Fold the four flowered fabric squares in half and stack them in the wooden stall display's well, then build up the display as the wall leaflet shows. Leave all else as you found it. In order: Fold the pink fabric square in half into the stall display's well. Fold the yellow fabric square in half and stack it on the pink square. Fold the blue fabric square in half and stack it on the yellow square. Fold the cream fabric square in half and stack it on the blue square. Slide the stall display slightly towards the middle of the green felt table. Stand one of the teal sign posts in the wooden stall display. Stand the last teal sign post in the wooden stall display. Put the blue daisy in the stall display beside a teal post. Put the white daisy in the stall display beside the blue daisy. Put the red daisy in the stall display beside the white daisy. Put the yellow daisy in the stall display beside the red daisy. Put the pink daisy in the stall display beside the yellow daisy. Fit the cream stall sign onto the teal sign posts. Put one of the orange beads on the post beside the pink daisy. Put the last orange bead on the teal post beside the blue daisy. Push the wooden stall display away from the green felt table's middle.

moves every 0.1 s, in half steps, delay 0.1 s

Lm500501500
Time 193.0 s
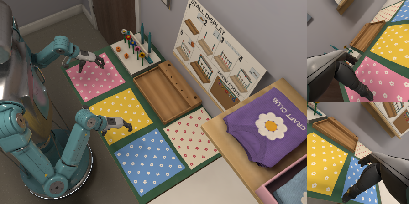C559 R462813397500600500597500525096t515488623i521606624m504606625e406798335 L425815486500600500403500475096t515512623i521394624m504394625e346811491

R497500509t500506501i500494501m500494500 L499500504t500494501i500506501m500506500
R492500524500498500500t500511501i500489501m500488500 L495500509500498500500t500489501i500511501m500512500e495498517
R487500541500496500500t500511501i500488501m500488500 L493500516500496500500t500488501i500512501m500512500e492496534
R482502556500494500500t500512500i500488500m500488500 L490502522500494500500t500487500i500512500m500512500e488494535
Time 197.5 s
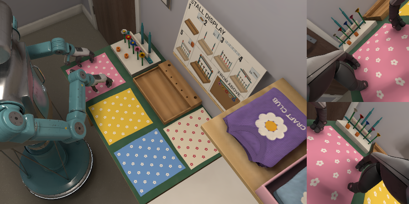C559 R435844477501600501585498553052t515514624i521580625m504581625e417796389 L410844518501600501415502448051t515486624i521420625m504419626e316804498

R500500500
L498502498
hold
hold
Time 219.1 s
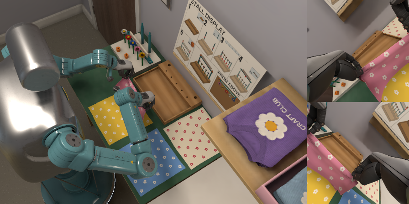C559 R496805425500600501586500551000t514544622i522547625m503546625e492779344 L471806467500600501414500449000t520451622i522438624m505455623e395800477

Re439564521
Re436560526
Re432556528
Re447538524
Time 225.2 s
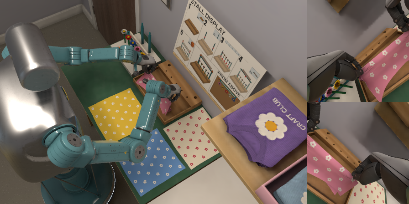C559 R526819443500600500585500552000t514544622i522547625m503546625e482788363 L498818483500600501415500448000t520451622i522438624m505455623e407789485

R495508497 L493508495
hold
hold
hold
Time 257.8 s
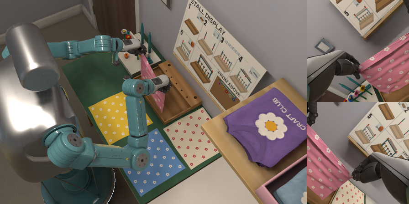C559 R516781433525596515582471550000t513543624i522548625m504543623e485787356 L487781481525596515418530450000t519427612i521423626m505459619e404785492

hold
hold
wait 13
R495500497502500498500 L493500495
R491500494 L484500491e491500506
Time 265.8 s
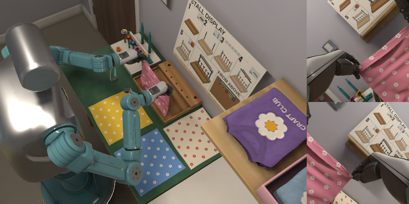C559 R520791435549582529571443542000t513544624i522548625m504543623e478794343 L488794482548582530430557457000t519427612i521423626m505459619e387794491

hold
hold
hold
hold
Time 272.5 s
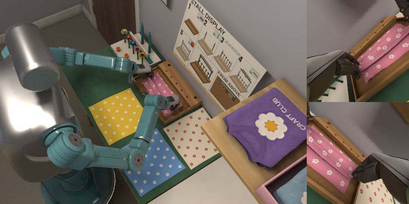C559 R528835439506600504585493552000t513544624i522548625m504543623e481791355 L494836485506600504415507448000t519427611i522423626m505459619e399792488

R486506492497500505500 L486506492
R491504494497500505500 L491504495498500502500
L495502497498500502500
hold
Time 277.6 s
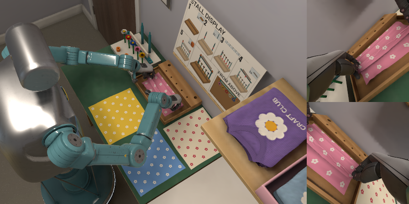C559 R529836440500600500585500552000t513544624i522548625m504544623e482789359 L496837486500600500414501448000t519427611i522423626m505459619e403790488

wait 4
Lt500504501
Lt500514505
Lt500514505
Lt498517507
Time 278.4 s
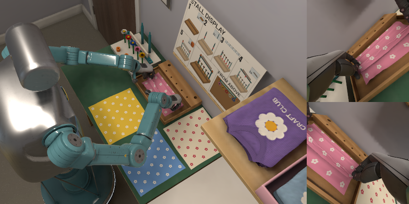C559 R529836440500600500585500552000t513544624i522548625m504544623e482789359 L496837486500600500414501448000t519430612i521425626m505460619e403790488

Lt496520507
Lt495521507m500499500
Lt495521505
Lt495522504
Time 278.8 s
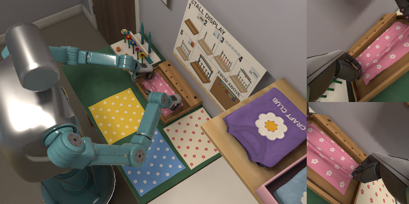C559 R529836440500600500585500552000t513544624i522548625m504544623e482789359 L496837486500600500414501448000t517451620i521429626m505461618e403790488

Lt495522503
Lt495519502
hold
Lt498505500
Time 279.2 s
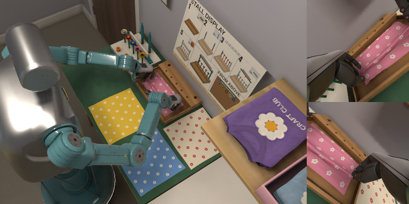C559 R529836440500600500585500552000t513544624i522548625m504544623e482789359 L496837486500600500414501448014t513473624i521429626m505460618e403790488

hold
R498500500t506530484i496479489m501494496
R496500499t504513493i499493496m500505500
R493500497t502493500i500510501m499515503
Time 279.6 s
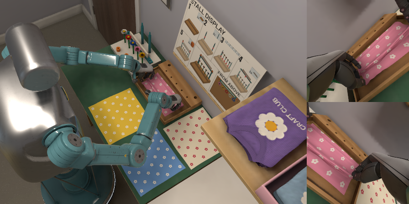C559 R529836440500600500585500552000t513544624i522548625m504544623e482789359 L496837486500600500414501448019t511478624i521429626m505460618e403790488

R493500495t502484501i499515501m500519503
R493500495t502481502i498516500m500514502
R495500497t501486501i498511499m501509500
R497500496t500496500i499504500
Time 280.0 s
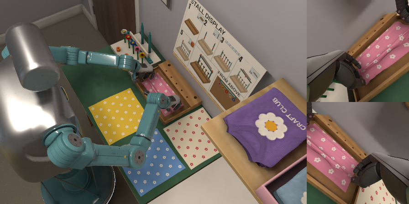C559 R528836440500600500585500552017t515530624i521563625m504562625e481790358 L496837486500600500414501448019t511478624i521429626m505460618e403790488

Rt500501500
Ri501498500
hold
hold
R498500502502500498500 L502498498502500498500t504495501i500505500m499475507
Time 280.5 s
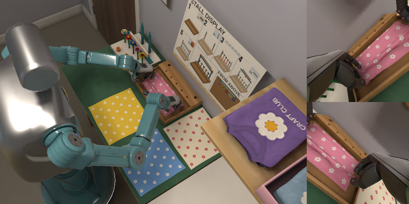C559 R527836439500600500585500552020t516529624i521564625m504565625e481790357 L496837486500600500414501448019t511478624i521429626m505460618e403790488

R494500503503500495500 L503496495503500495500
R492502503505500491500 L503496493505500491500
R491504506506502489500 L505498491506500489500t501498500m500492501
R491506506508502488500 L505500491508500488500
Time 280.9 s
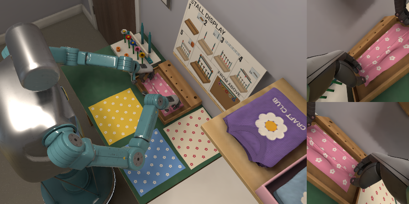C559 R527836440504600502585496552020t516529624i521564625m504565625e480791356 L497837486504600502415504448024t515474625i521433626m504436625e402791487

R489506508508500486500 L504500489508500488500
R489508506508500486500 L502504489508500486500
R489506506508500488500 L502506489508500486500
R491506506506500489500 L503508491506500489500
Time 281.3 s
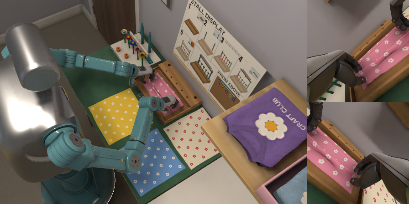C559 R525837442514599508585484551020t516529624i521564625m504565625e477794355 L498837484514599509416517449024t515473625i521434626m504434625e399793486

R493506505506500491500 L503508491505500491500
R493506505505500493500 L501508494505500493500
R496504503503500495500 L499506496503500495500
L500504498502500498500
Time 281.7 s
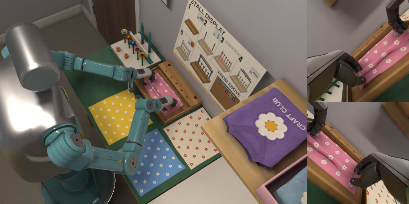C559 R523838443520597512583477550020t516529624i521564625m504565625e474797353 L499838482520597512417523450024t515473625i521434626m504434625e398795484

R500502500500500498500
hold
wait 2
Rt500505500i500496500m500496500 Lt500494500i500506500m500505500
hold
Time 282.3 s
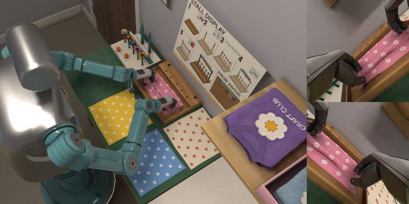C559 R523839443521597512583475550020t516529624i521564625m504565625e474797353 L498839482521597513417524450024t515473625i521434626m504434625e397796483

Ri500496500m500496500 Lt500494500i500506500m500505500
Rt500504500i500496500m500496500 Lt500494500i500507500m500505500
Rt499504500i500496500m500496500 Lt500495500i500506500m500505500
Rt499504500i500496500m500496500 Lt500495500i500507500m500505500
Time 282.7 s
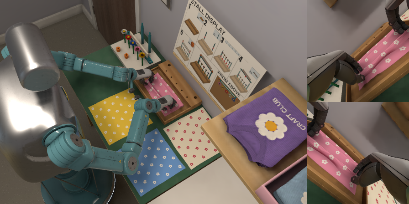C559 R523839443521597512583475550010t516534624i521559625m504560625e474797353 L499839482521597513417524450011t515466625i521441626m504440625e397796483

Rt500504500i500495500m500496500 Lt500495500i500507499m500505500
Rt500504500i500496500m500496500 Lt500494500i500507499m500505500
Rt500505500i500495500m500495500 Lt500494500i500506499m500505500
Rt500505500i500495500m500495500 Lt500493500m500505500
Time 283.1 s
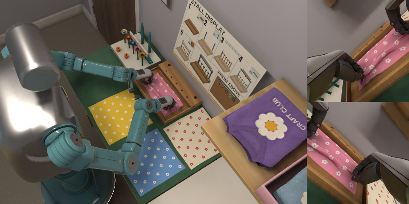C559 R523839443521597512583475550000t515539624i521554625m504555625e474797353 L499839482521597513417524450000t515461625i521449626m504446626e397796483

Rt500506500i500494499m500495500 Lt500493499i500504499m500506500
Rt500507499i499493498m500495500 Lt501491497i499505498m500502499
Rt501509497i499493498m500497499 Lt503475491i498515494m500508496
Rt503523490i497484493m500492495 Lt505464483i496523488m501511493
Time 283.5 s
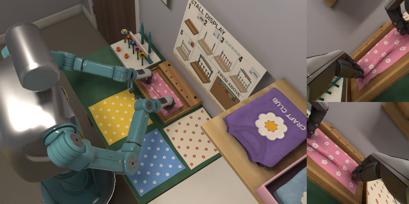C559 R523839443521597512583475550000t515540626i522552626m504551626e474797353 L499839482521597513417524450000t514458626i522450625m504451626e397796483

Rt505535482i496476488m501488492 Lt507461480i497526486m501513493
Rt505539479i494476487m501487492
Rt505538480i493481490
Ri495478488
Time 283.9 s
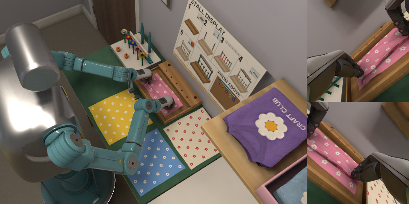C559 R523839443521597512583475550000t514543625i523547625m504550625e474797353 L498839482521597513417524450000t513451624i522453625m503451626e397796483

hold
hold
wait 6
R500500500499500504500 L502498502498500502500
R502498502495500509500 L502498502495500507500
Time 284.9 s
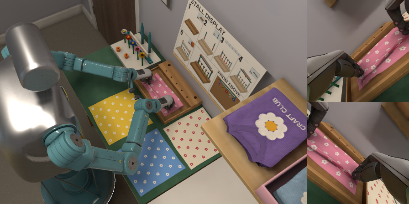C559 R523839443521597512583476550000t514543625i522548625m506550625e474797353 L498839482520597513417524450000t513451624i522453625m504451626e397796483

R505498503492500514500e521482513 L505498503492500514500
R505498503489498518500 L507498503489500518500
R507496503486500523500 L509496505486500523500
R509496505486500525500 L507496505486500525500e540472507
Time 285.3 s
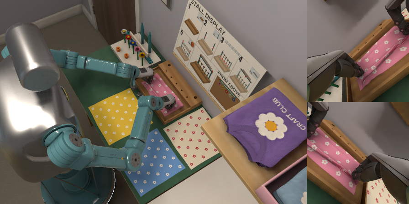C559 R524838443510599506585488551000t514543625i522548625m506550625e477794356 L499838482510599506415512448000t513451624i522453625m504451626e401794484

R507494505486500525500i496477487 L507494505486500525500
R507496503486500525500 L507496505484500525500
R507494505486500525500 L509496505484500525500
R509496505484500525500 L509496505486500523500
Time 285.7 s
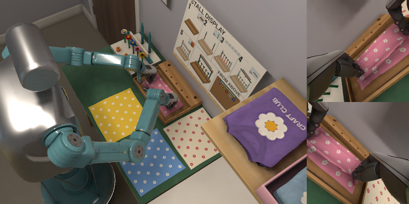C559 R524838443494600497586506551000t514543625i522548625m506550625e481789363 L500838483494600497415493448000t513451624i522453625m504451626e409788485

R509496505484498525500 L507496505486500523500
R507496505486498525500 L507496505486500525500
R507498503486500523500 L507496505486500523500
R507498503487500521500 L507496505487500521500
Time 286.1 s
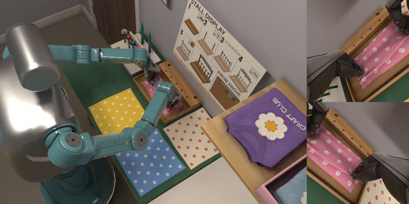C559 R525837444474595485581530550000t514543625i522548625m506550625e484781373 L501837484474595485418470450000t513451624i522453625m504451626e419781482

R505498503489500518500 L505498503489500518500t501503501i500499501m500499500
R503498504490500514500 L504498501490500514500t501506500i500496501m499498500
R502498502494500509500 L504500501494500511500i501497501m499498500
R502498502495500507500 L502500502497500507500t500504499
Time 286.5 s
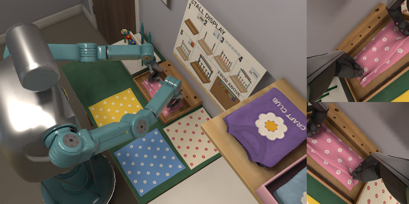C559 R526836444463590478577544547000t514543625i522548625m506550625e484772384 L501836484463590477423457453000t513455624i522449626m503449626e428772478

L502498500499500504500t500499499i500502500m500501500
Lt500499499m500501500
hold
hold
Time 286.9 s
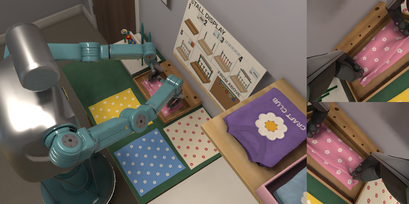C559 R526836444461589476576546546000t514543625i522548625m506550625e484767388 L502836484460589476424454454000t513457623i523450626m503449626e431768475

hold
hold
hold
hold
hold
hold
Lm501501499
hold
hold
Lt500497499
hold
hold
hold
hold
hold
hold
hold
hold
Rm499487493
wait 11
Lt500498499
Li501500500
hold
Lt500497499m500502500
hold
hold
Lm500501499
Lt500498499i499500500
hold
Lt500497499
Li501501499
L498498500502500498500t499500500i500498501m500499500
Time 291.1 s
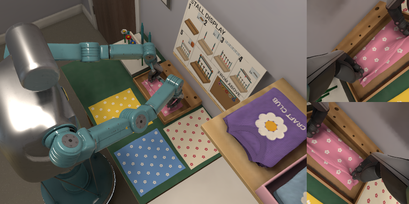C559 R526836444461589476576546546000t514543625i522548625m506550625e484768388 L502836484461589476424454454000t513457623i523450626m504450625e431769475

R500500500504500497500 L496496501503500495500t499508501i501490502m500492501
R498500500505500493500 L494492499503500493500t499515500i501485501m500489500e472522527
R497500496506502489500 L491490497504500489500t500515501i500484501m500487500
R497500496506502489500e507530458 L489490496506500489500t501510500
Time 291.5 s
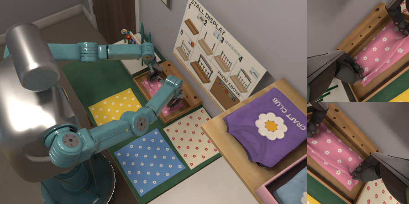C559 R526836444463590478577543547000t514543625i522548625m506550625e484771385 L501835484463590478423457453005t512464624i523444627m504444626e428772478

R497500496506500489500 L487494494508500488500i499494499m500495500
R496500499508500488500 L487496494508500486500t501501500i499498499
R495500497508500488500 L482502493508500486500t501500500i499500499
R495502497508500486500 L482504493508500486500
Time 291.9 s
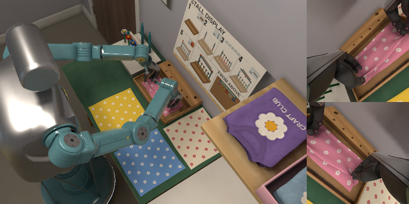C559 R526836444471594483581534549000t514543625i522548625m506550625e485777376 L499834483472594483419467451024t513473624i523434626m504435626e420779484

R495502497508500486500 L484506493506500489500
R495502497508500486500 L487510494506500489500t501499501i499500500
R495502497508500488500 L491512495508500488500
R495504497506500491500 L493516497506500489500
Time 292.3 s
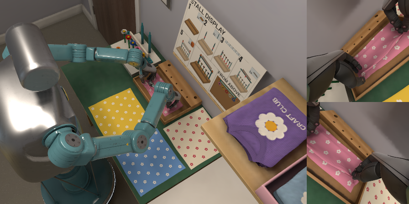C559 R525836444481597488583523550000t514543625i522548625m506551625e484782370 L496835482481597488417477449024t514473624i522434626m504435626e412784486

R496502499506500491500 L495520497505500491500
R496502499505500493500 L498522498505500493500
R498502498503500495500 L500518498503500493500
R498502498501500496500 L500510500
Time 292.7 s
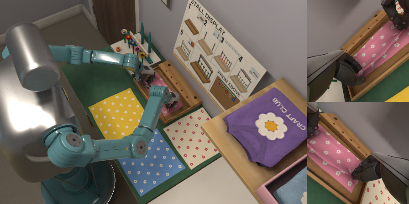C559 R524837443487599493585515551000t514543625i522548625m506551625e483785366 L495839481488599492415485449023t515472625i521434626m504435626e408787486

hold
hold
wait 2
Lt501495500i500505500m500505500
Lt501494500i500506500
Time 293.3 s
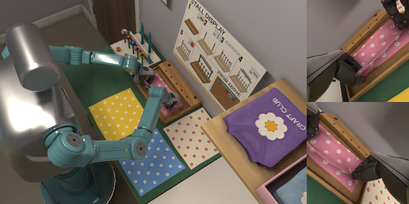C559 R524837443489599493585513551000t514543625i522548625m506551625e483786365 L495840481489599493415487449023t515472625i521434626m504435626e407788486

Lt500494500i500506500m500506500
Lt500495500i500506500m500506500
Lt500495500i500506500m500506500
Lt500495500i500506500m500506500
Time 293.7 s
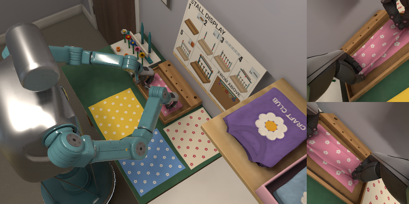C559 R524837443489599493585513551000t514543625i522548625m506551625e483786365 L495840481489599493415487449011t515466625i521440626m504440626e407788486

Lt500495500i500507500m501506500
Lt500494499i500507499m501506499
Lt500493499i500508498m500506499
Lt500492499m500505499
